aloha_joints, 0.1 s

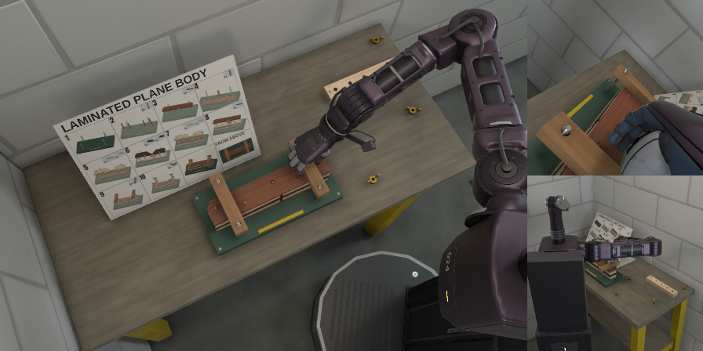R joints 70 85 -89 127 73 -40 7, 390 -249 133, -1 -1 -100, 78 63 -1, 39, tips 13 13 104, 17 65 105, 3 65 105, -10 66 103, -23 67 92. Torso joints 728. Base. Camera 442 186 1177, 5 -35 -94, -99 -16 1
[1.223, 1.489, -1.548, 2.215, 1.273, -0.700, 0.118, 0.48, 0.013, 0.013, 0.104, 0.017, 0.065, 0.105, 0.003, 0.065, 0.105, -0.010, 0.066, 0.103, -0.023, 0.067, 0.092, 0.728, 0.000, 0.000, 0.000]

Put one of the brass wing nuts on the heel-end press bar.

[1.240, 1.497, -1.529, 2.222, 1.307, -0.726, 0.105, 0.49, 0.013, 0.013, 0.104, 0.017, 0.065, 0.105, 0.003, 0.065, 0.105, -0.011, 0.066, 0.102, -0.023, 0.067, 0.092, 0.728, 0.000, 0.000, 0.000]
